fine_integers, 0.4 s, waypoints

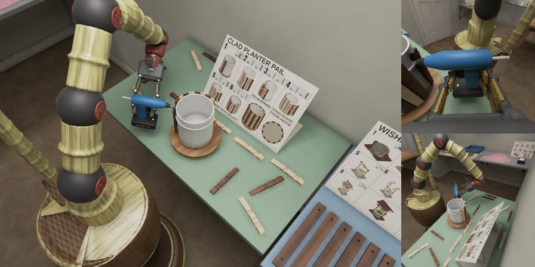R 359 144 155, -74 -47 -49, -61 78 17, 53. Base. Camera 23 -472 1001, 40 38 -83, 69 -72 0
35910,14360,15487,7777,-19396,2257,5330,0,0,0

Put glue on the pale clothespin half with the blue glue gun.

35936,14349,15542,7776,-19436,2364,4838,-21,-23,5
